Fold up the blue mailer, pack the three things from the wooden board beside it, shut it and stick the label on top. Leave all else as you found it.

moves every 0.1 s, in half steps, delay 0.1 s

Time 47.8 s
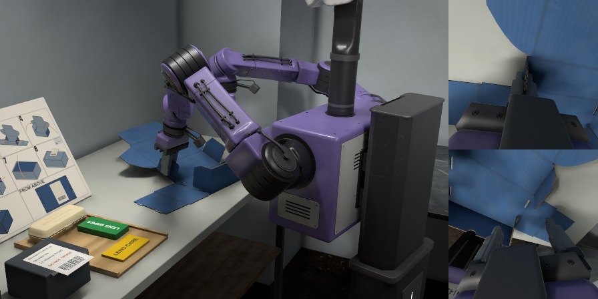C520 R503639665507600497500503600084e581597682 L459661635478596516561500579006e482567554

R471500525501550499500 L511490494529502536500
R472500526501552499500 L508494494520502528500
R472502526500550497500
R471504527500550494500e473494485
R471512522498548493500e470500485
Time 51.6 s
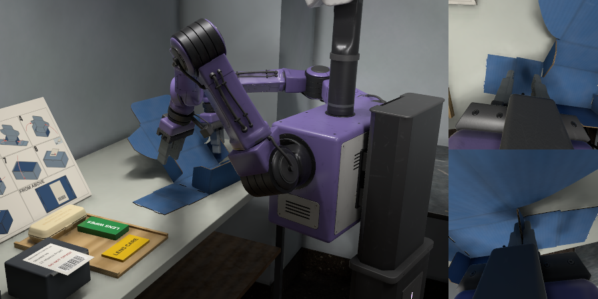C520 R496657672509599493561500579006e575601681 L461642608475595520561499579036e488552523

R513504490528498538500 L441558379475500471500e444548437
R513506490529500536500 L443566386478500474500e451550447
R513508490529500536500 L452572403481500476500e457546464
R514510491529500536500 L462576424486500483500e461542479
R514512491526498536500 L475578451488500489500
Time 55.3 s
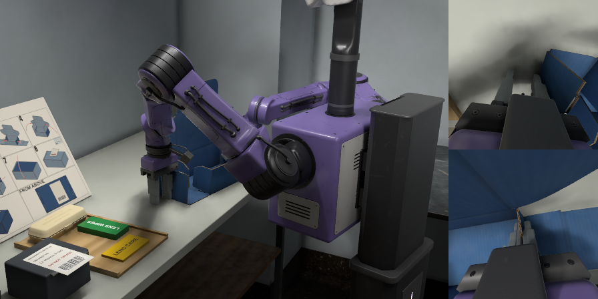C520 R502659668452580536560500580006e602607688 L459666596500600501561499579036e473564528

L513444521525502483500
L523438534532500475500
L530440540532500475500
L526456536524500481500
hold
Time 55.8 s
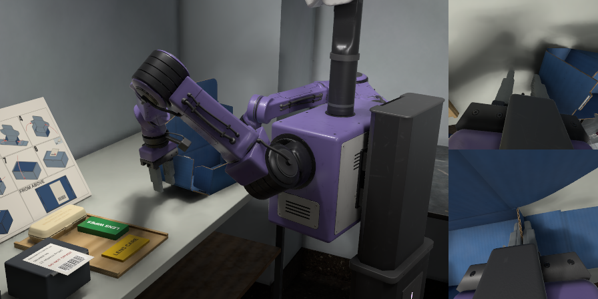C520 R502659668454581535561500579006e602606687 L461657600510598514561483578035e471566518

L507494513506502494500
hold
L500502503501500499500
hold
L500502503500500500526
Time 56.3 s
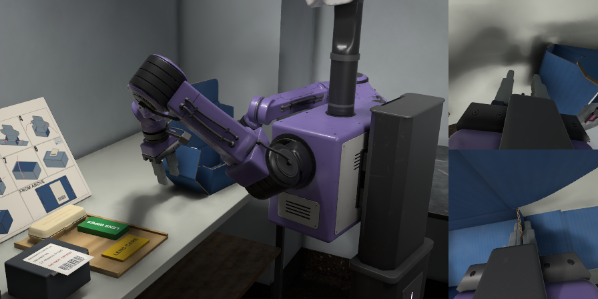C520 R502659668452580536561500579006e602607687 L464653603517596522559472575036e470567516

L499500501
L509498514507500496500e490514493
L528498535517500486500
L536484546526500478500
L532464542529500475500
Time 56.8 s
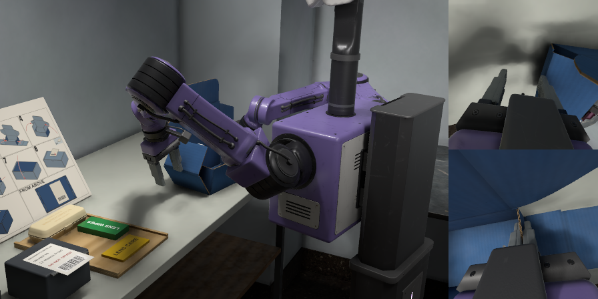C520 R502659668452580536561500579006e602607688 L465652605519595526559468574062e469569514

L530454540527500481500
L538466550518500487500
L551490566
L558508578
L552512570493500504500
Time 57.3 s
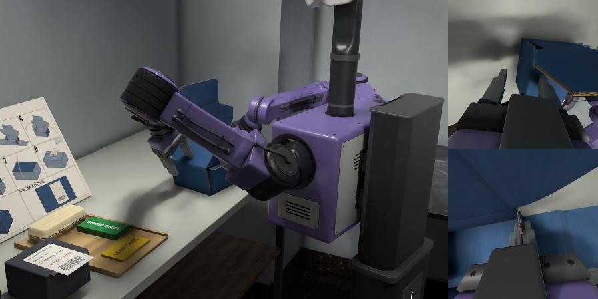C520 R502659668452580536561500580006e602607688 L473646615531587539553450568062e467572514

L536514546482500513500e528468583
L520512525472500523500e544456581
L509512511465500530500e555454581
L504514507464498535500
L500518503467496537500
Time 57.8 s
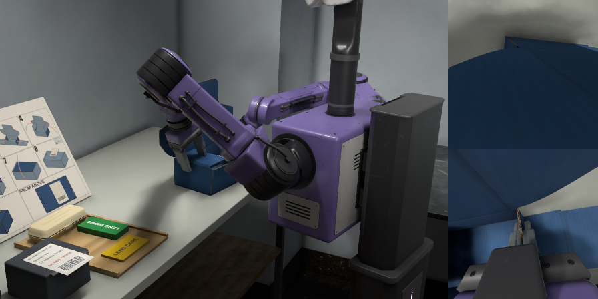C520 R502659668452580536560500580006e602607687 L480649624522593528558464573062e473565531

L496522501475496543500
L491526497487496546500
L489530495499498547500
L484534490509498545500
L481540488518498545500e591462527
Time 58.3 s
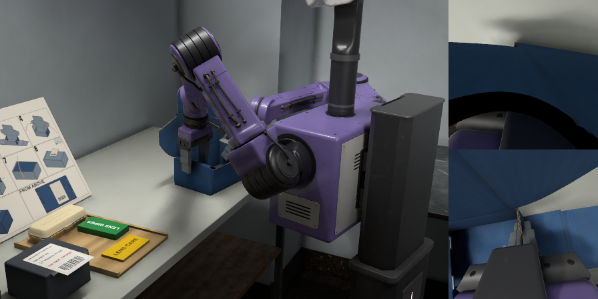C520 R502659668452580536560500580006e602607687 L480653624493599513562494579062e488556544

L477548483525498543500
L480544483523500534500
hold
L493512493506500508500
hold
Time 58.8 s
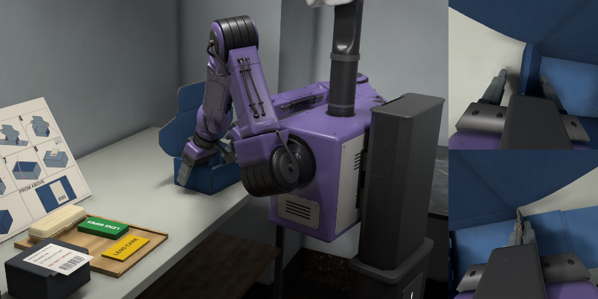C520 R502659668452580536560500580006e602607687 L476661621467591527562500579062e508550551

hold
hold
L497506497494500506460
L494508494489502509460e507506515
L493508493489502509473e504506513
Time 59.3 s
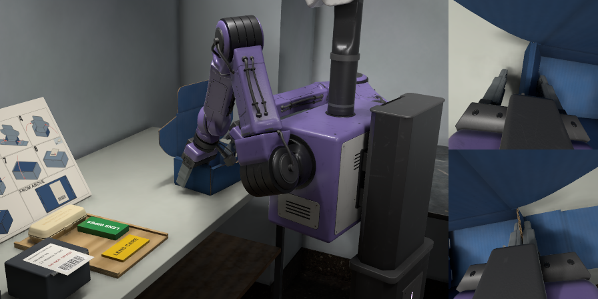C520 R502659668452580536560501580006e602607687 L476661621465590527561500579045e510550551

L493504493492500506500e499504507
Le503502506
hold
hold
hold
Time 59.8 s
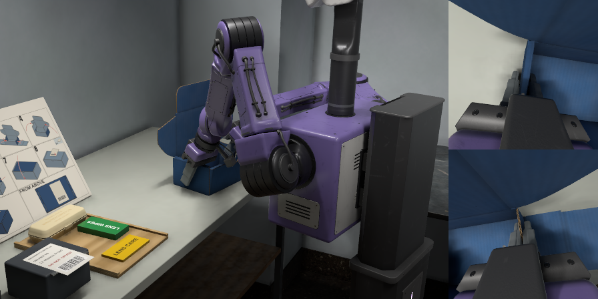C520 R502659667452580535560500580006e602607687 L475662621463590523562505578019e510551553

hold
hold
hold
hold
L499504496499500501497
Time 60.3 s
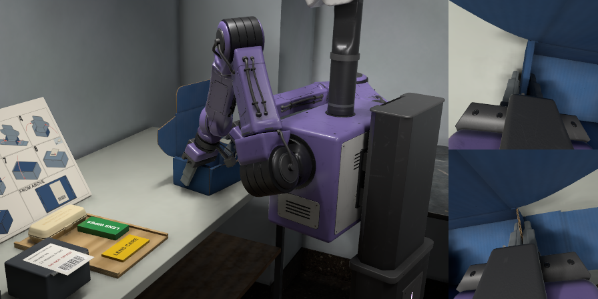C520 R502659667452580535560500580006e602607687 L475662621463590523562506579019e510551553

L499504496499500501496
L499506496
L497506497
L497508497
L497510497
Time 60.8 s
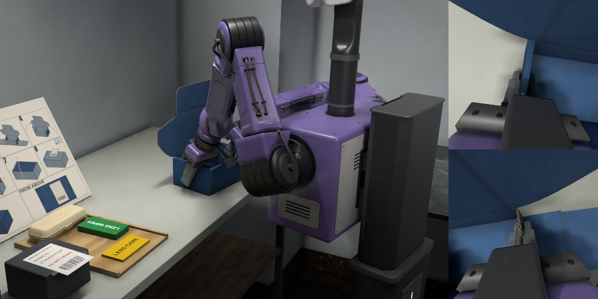C520 R502659667452580535559500580006e602607687 L475662620463590523562506579017e510551553

L497518497e503506511
L497526497e499510516
L497532497e496512518
L497536497e499514521
L497536497e503512523
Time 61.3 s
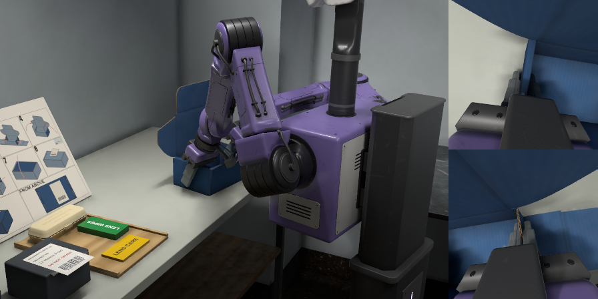C520 R502659667452580536560500580006e602607688 L475663620463590523562506579017e508551553

Le506512523
Le512510522
Le516508521
L497516503509502503500
L499504507514502500500
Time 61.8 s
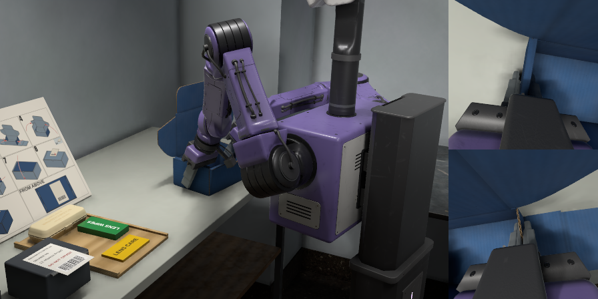C520 R502659667452580536560500580006e602607687 L475664620465591521561506579016e503553552

L499500507514502500500
hold
hold
L497504503506502506500
hold
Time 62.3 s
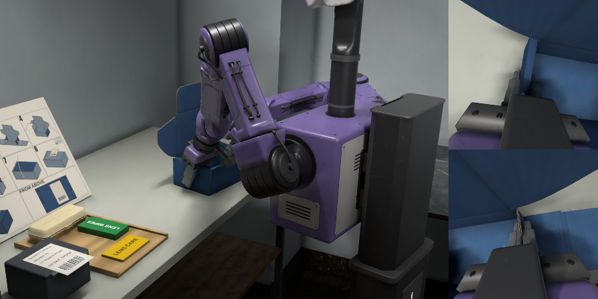C520 R502659667452580536560500580006e602607687 L476663621467591525561500579016e501552550

hold
L496500499500502508503
L494496497496502510500
L494494497496502510500
hold
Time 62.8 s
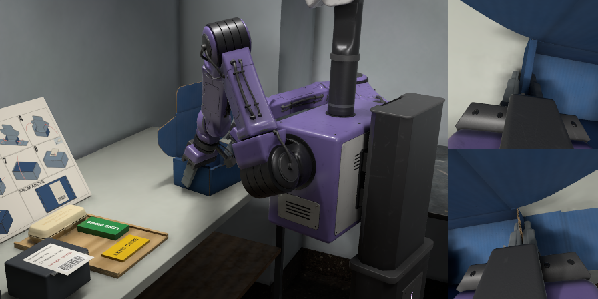C520 R502659667452580535560500580006e602607687 L476663621465591524561502579019e503552550

hold
L497500500
hold
hold
L499502499499500501497
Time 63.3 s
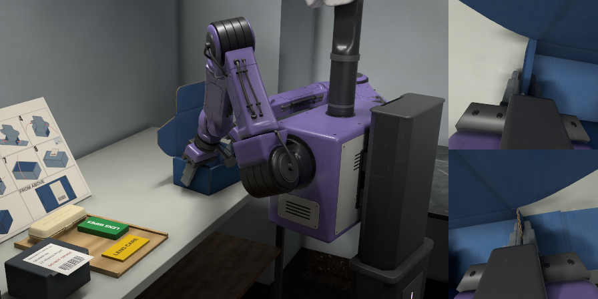C520 R502659667452580535560500580006e602607687 L475662620463590524562505579019e505551551

L497504500499500501496
L497506500
L497506500500500500497
L497508500
L497512500
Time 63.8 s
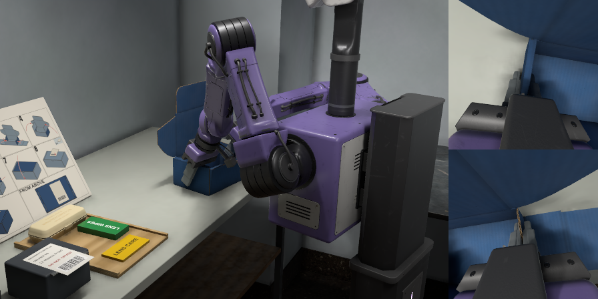C520 R502659667452580535560500580006e602607687 L475662620463590523562505579015e505551551

L499518499
L499526499e503508520
L499532499e505510524
L499536499e508512527
L497536500
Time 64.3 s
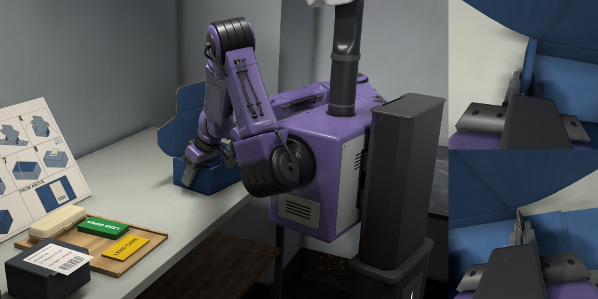C520 R502659667452580536560500580006e602607688 L475663620463590524561504579015e504552552

L496536499
hold
L494532500
hold
hold
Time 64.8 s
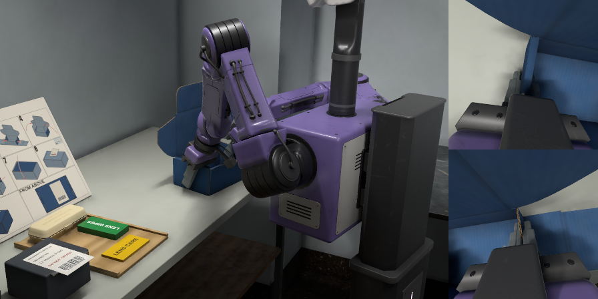C520 R502659667452580536560500580006e602607688 L476664620465591523561504579015e501553551

hold
L493528502
L496514504507502504500
L497502506511502503500
L497500506511502503500
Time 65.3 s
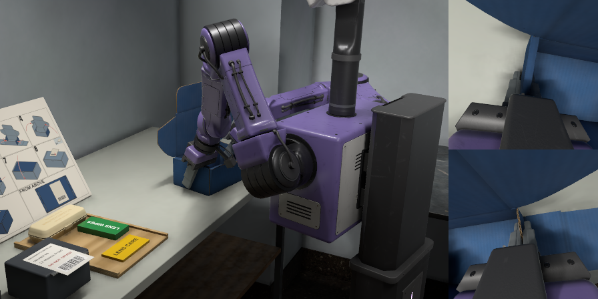C520 R502659667452580536560500580006e602607687 L476664620466591522561503579014e501553551

hold
L496502504
hold
hold
L494498500496502510504
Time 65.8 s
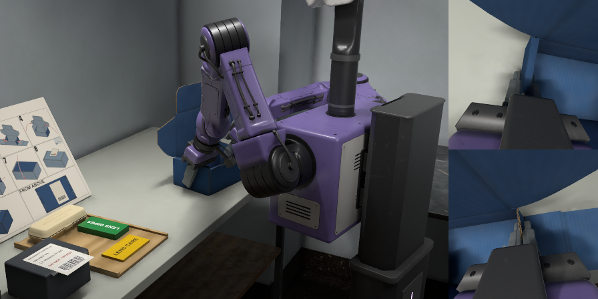C520 R502659667452580536560500580006e602607687 L476663620467591525561500579014e502552550

L491494494489502514500
L491494494
hold
hold
L497500500500500503500
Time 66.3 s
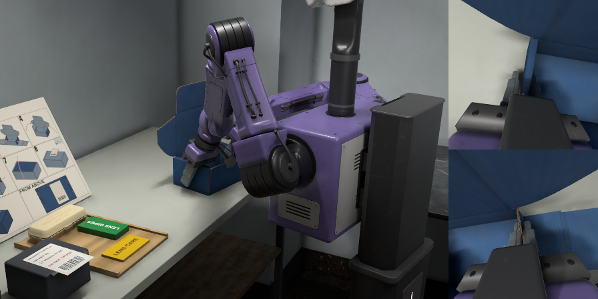C520 R502659667452580535560500580006e602607687 L475662620462590521562508578019e505551551

hold
hold
hold
L497502500500500500497
L497504500
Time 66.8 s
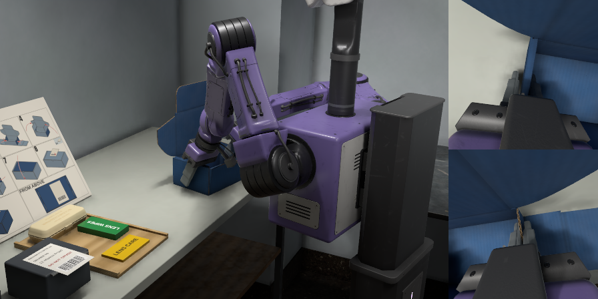C520 R502659667452580535560500580006e602607687 L475662620461590521561508578019e505551552

hold
L497506497500500503497
L499506499
L497510497
L497516497499500501500
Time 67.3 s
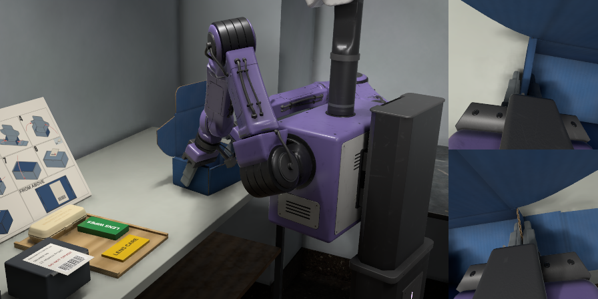C520 R502659667452580535560500580006e602607687 L475662620461590521562508578016e506551552

L497524497
L497532497
L497536497
L497536497
L497536497499502501496
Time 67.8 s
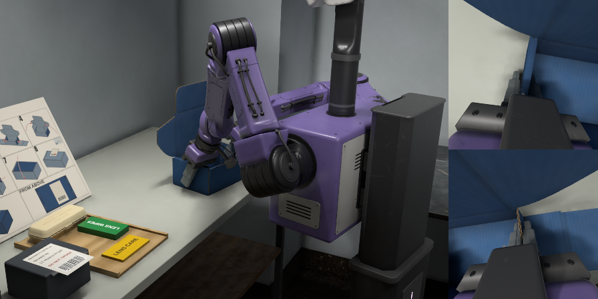C520 R502659667452580536560500580006e601607688 L475663620462590521561508579017e505552553

L497534497500502503508
hold
hold
hold
hold
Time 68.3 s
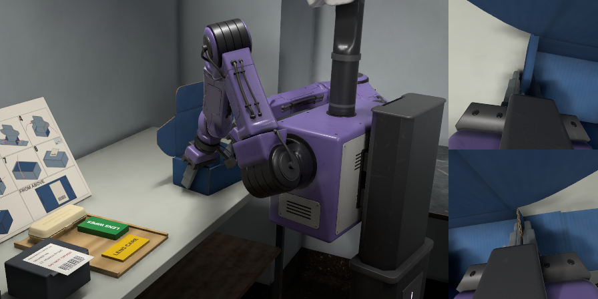C520 R502659667452580536560500580006e602607688 L475664620464591520561507579016e502553552

L494526500
L496514504510502504500e526496511
L500500508517502500500
L500498508518502498500
L499498507
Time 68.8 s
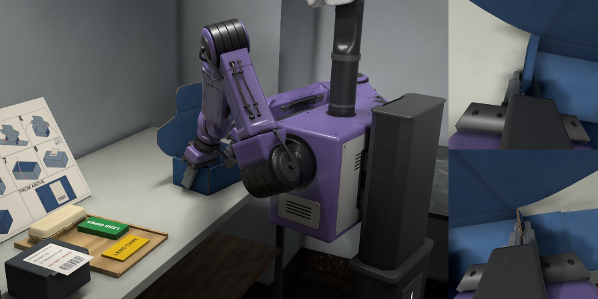C520 R502659667452580536560500580006e602607687 L476664620466591522561504579016e501553551

L499502504507502501508
hold
L500504503503500503508
hold
hold
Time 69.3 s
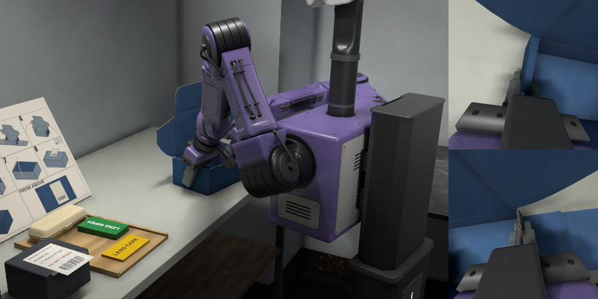C520 R502659667452581535560500580006e602607687 L476663621466590526561500579014e503552550

hold
L499512501499502504500
L497518500497502506500
L496526499496502507500
L496532499
L496534499497500506500
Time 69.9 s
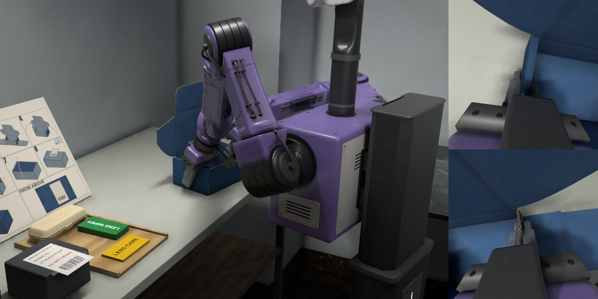C520 R502659667452580536560500580006e602607687 L476663620465590525562502579014e503552551

hold
L496532501
L496532501
hold
hold
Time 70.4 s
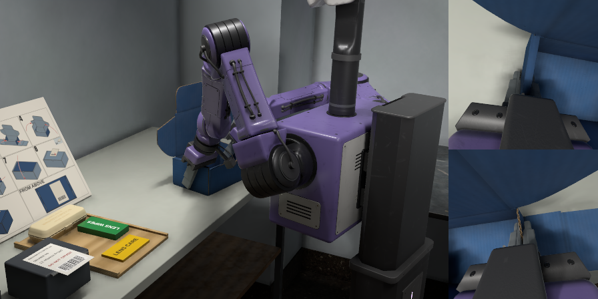C520 R502659667452580536560500580006e602607688 L476664620466591523562503578014e502552551

hold
L496528501
L496514504506500506500
L497502506509500503500
L497498506511500503500
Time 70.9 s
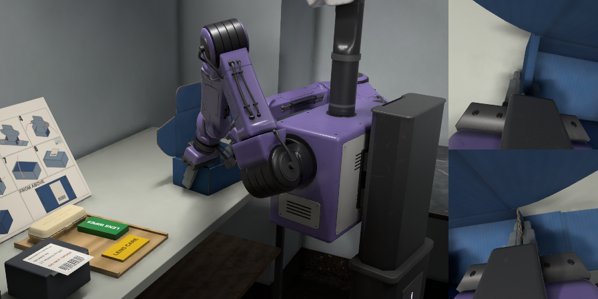C520 R502659667452580536560500580006e602607688 L476664620467591523562502579014e501553551

L497498506
hold
hold
hold
R500504503499502499530 L501504501503500503490
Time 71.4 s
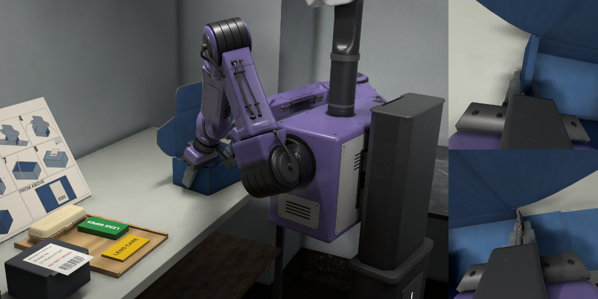C520 R502659667452580536560500580006e602607687 L476663621467590526562500579014e503552550

R500500500500500500500 L506504500
L506504500501498501500
R503492494500500500500 L506504500501498501500
R519464483499502499500
R538430470497502497500 L500504500
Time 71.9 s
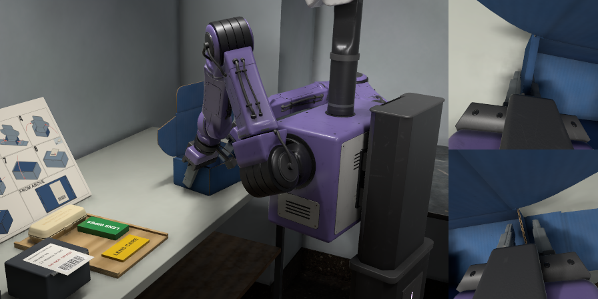C520 R502659667452580536560500580036e602606687 L476663620466590526561500579013e504551550

R550404457496502493500e523454494 L493504490
R553402457491502486500e517450491 L483504478
R546430484484500476500e520466494 L475506468
R543464519477500466500e525482497 L470506462
R542496552471500461500e528500499 L470506462
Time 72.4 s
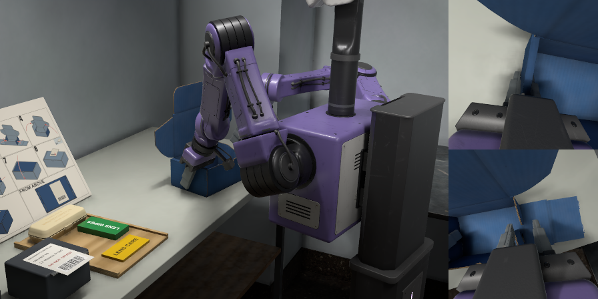C520 R512642661459586531561500579036e606599686 L474663617466590526561500579013e504551549

R547514570468500458500e525508500 L470504465e497494480
R548528577470500460500e523514502 L470504465e498494482
R550540578472500462500e520518502 L470504462e498494482
R549552575475500468500e517524503 L468504461
R547560573478500471500 L470504462
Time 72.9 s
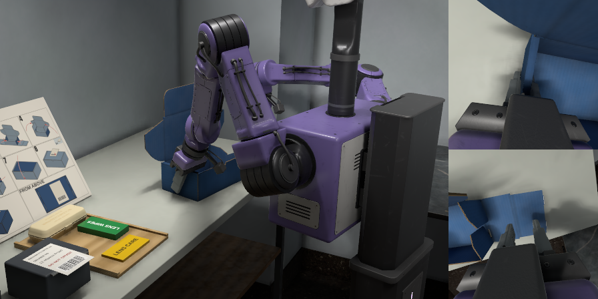C520 R522646675485598511561500580036e611600686 L468663610466590526561500579013e501549543

R538568559483502475500 L468504464
R526574542486502480500 L471506467
R515576522493500487500 L477504475
R507572513496500493500
R503552506 L493504493
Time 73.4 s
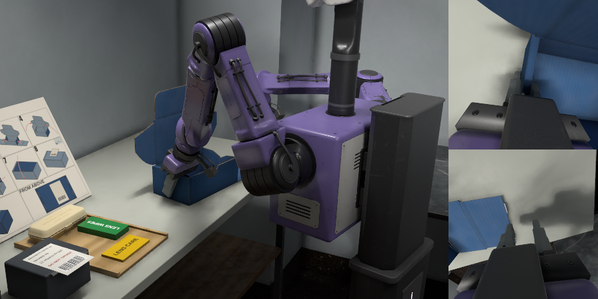C520 R528660684499600500561500579036e613605687 L463663603466590526561500579013e499548539

hold
hold
R499502499
hold
hold
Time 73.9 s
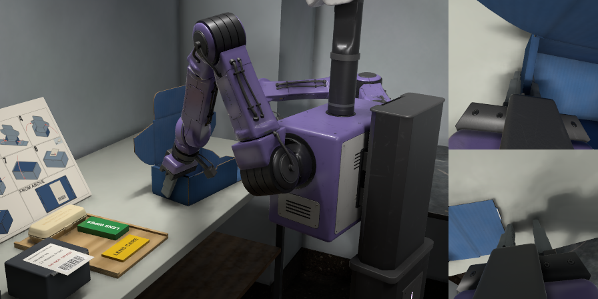C520 R529665685500600499561500579036e612606687 L463663603466590526561500580013e499548538

hold
hold
R497498500
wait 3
R496506496 L497504500506502500500
R493510493501498499500 L496502499508502497500
R487508485
R483500481
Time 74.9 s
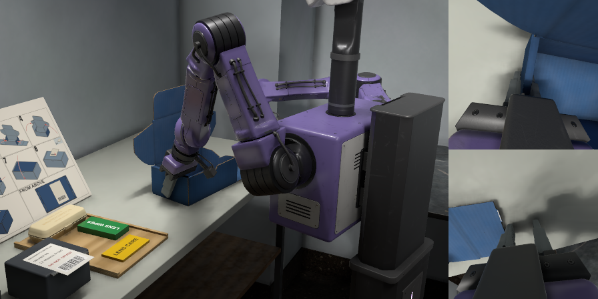C520 R528666685500600500561500579036e612607687 L463663603467590528561498579013e498548538

R484486479e487502502
R487474482e489496500
R488464483 L500504503500500503500
R486458480 L500504506497500506500
R481450476
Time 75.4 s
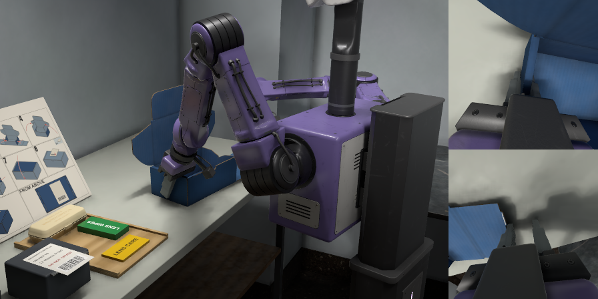C520 R526663682501600500561499579035e609606687 L463663602467590527561498579013e498549536

R478446471 L500504506
R474446464
R465450453
R449468432e445476494
R438492418e425484491
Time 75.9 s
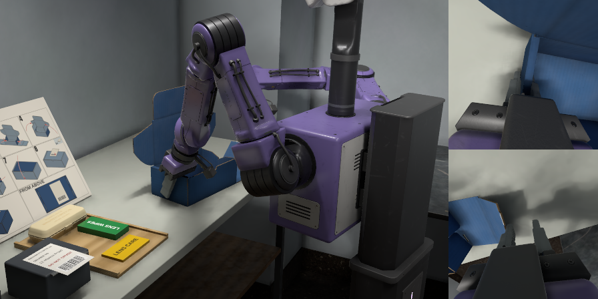C520 R521652676500600500561499580036e604600687 L463663602466590526561500579013e499549538

R451534436e442508497
R477570469e470528502
R500590500e499540507
R512602514e513548510
R504576513
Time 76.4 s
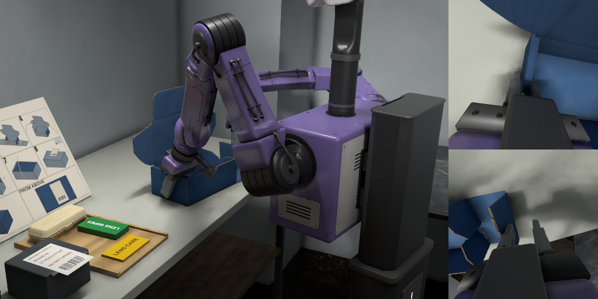C520 R514657665500600500561500580036e595601686 L463663602466590526561500579013e499549538

R499534501
R496498493497498503500
R493478490493500507500
R488458486485500513500
R484442479476500519500
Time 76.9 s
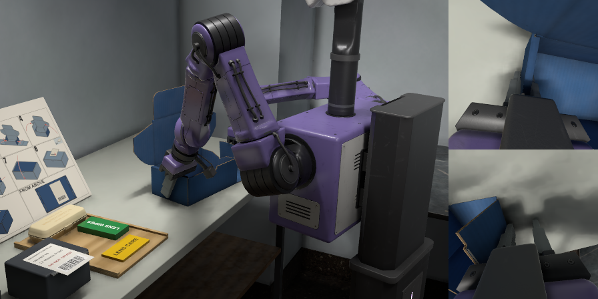C520 R514665667499600499560502580035e596605687 L463663602466591526561500579013e498549538

R475436465469498523500
R468440455466498523500
R472458462475498517500
R481478473485500510500
hold
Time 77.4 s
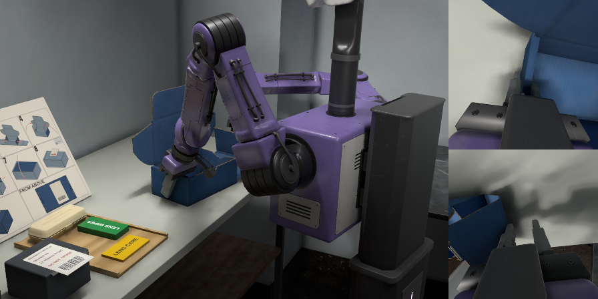C520 R510654661485597481559524577035e600604687 L463663602466590526561501579013e498549538

hold
hold
hold
R499500499500498500526
hold
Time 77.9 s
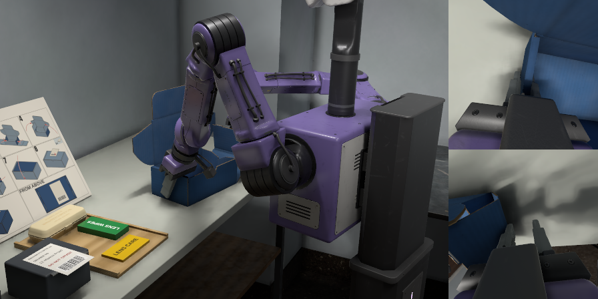C520 R509653660483596478558527577036e601604687 L463663602466590526561500579013e499549538

hold
R499500501500500500500
R488498489493500504500e499512501
R474490467482500513500e500522503
R465476455472500520500e503522503
R470458460468500525500e514518503
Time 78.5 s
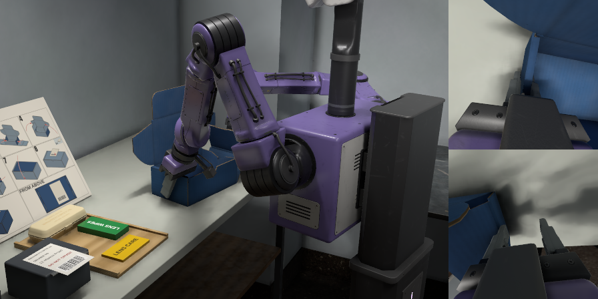C520 R509653659482596477558529576062e600605687 L463663602466590526561500579013e499549538

R470454462472500520500
R461468451
R449492434
R441508423
R448514430507500496500e426490487
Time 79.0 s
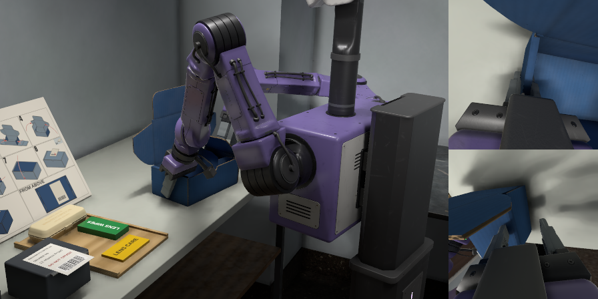C520 R500646648470587460552549569062e598607687 L463663602466590526561500579013e499548538

R465514453518500487500e428478483
R481514473531500480500e427466477
R490514490538502475500
R494516497543502475500
R499518501546502478500
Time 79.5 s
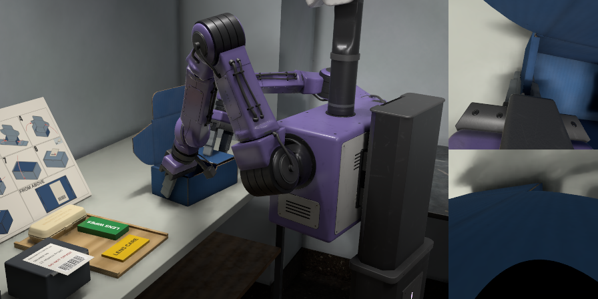C520 R493649639479594472556535575062e583602684 L463663602466590526561500579013e499548538

R500520506546502486500
R500524508545504499500e470466477
R502528513544504512500e488482489
R505534518543502522500e503494500
R508540524539502529500e519502510
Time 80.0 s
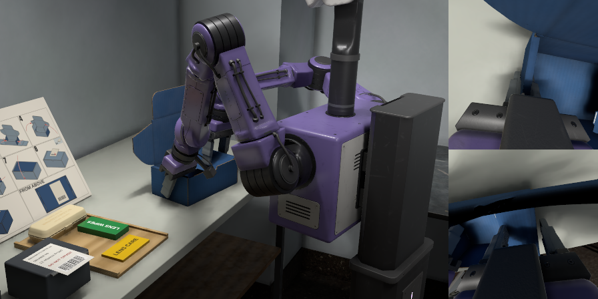C520 R493653639486599504560506580062e574593678 L463663602466590526561500579013e499549538

R509548528535500533500e526514517
R509544525526500531500
R507530515516500521500
hold
R500504503
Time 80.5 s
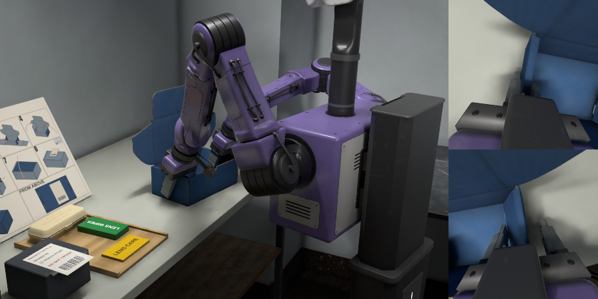C520 R495661644466591526560500580062e578595681 L463663602466590526561500579013e499548538

R499502501
hold
R499502501501500499460
R501504504506500494460
R503506508511500491464
R507508515513500490500
